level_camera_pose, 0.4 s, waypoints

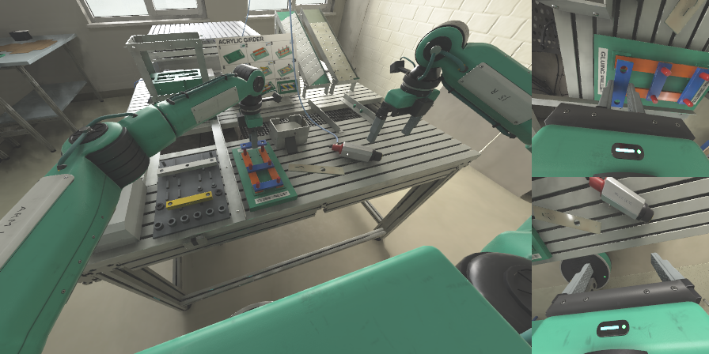R 349 302 442, 0 100 0, 95 -1 30, 110. L -45 404 541, 2 100 -1, 27 -1 -96, 25. Camera 483, 0 74 68, 100 0 0
R587575361500600500595499530110 L489601385502600499527499404025

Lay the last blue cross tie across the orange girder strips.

L489602385501600500531500405001
